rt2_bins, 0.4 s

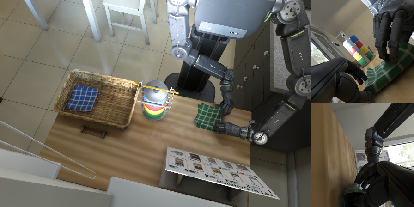R 327 140 31, 65 -31 -70, 71 58 40, 22, tips 12 22 105, 20 57 105, 5 57 106, -8 34 53, -18 33 49. L 416 132 27, -6 -57 -82, 9 82 -57, 23, tips 13 -22 105, 19 -57 105, 6 -57 105, -8 -34 55, -18 -33 50. Base. Camera 839 -158 1069, -42 -6 -91, -22 97 4

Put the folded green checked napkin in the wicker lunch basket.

0 116 126 129 128 128 128 181 128 128 128 128 128 128 128 128 128 128 128 129 128 128 128 128 136 129 128 128 128 182 128 128 128 128 128 128 128 128 128 128 128 128 128 128 128 128 128 128
